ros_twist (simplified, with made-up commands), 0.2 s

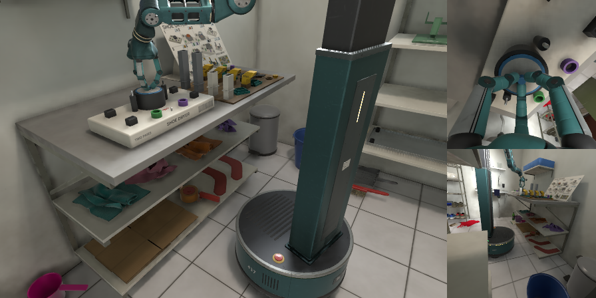R 370 435 921, 0 0 -100, -97 -25 0, 10, tips 0 -13 152, 12 7 152, -12 7 152. Base. Camera -515 821 1199, 67 -54 -50, -64 -77 -2

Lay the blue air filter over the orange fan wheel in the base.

twist: {linear: {x: 0.001, y: 0.001, z: -0.002}, angular: {x: 0.00, y: 0.00, z: 0.00}}
gripper: {position: 0.000}
thumb: {thumb_x: 0.000, thumb_y: 0.000, thumb_z: 0.000}
index: {index_x: 0.000, index_y: 0.000, index_z: 0.000}
middle: {middle_x: 0.000, middle_y: 0.000, middle_z: 0.000}
cmd_vel: {linear: {x: 0.000, y: 0.000}, angular: {z: 0.00}}
